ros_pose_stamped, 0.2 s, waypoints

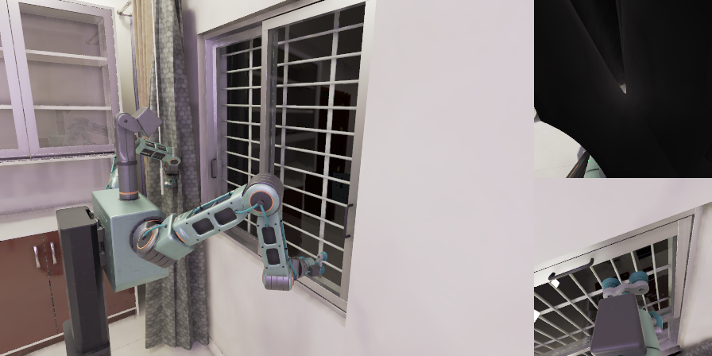R 573 -443 1171, 99 -2 -16, -16 4 -99, 40. L 454 700 1209, 11 60 -79, 91 -38 -17, 40. Camera -183 -1091 1697, 60 77 -23, 79 -61 2
right_pose: {position: {x: 0.5728, y: -0.4432, z: 1.1705}, orientation: {x: -0.525, y: 0.553, z: -0.455, w: 0.460}}
right_gripper: {position: 0.0400}
left_pose: {position: {x: 0.4539, y: 0.7001, z: 1.2089}, orientation: {x: -0.801, y: -0.503, z: -0.218, w: 0.240}}
left_gripper: {position: 0.0400}

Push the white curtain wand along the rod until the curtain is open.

right_pose: {position: {x: 0.5726, y: -0.4431, z: 1.1704}, orientation: {x: -0.524, y: 0.554, z: -0.455, w: 0.460}}
left_pose: {position: {x: 0.4356, y: 0.7178, z: 1.2078}, orientation: {x: -0.793, y: -0.516, z: -0.221, w: 0.239}}
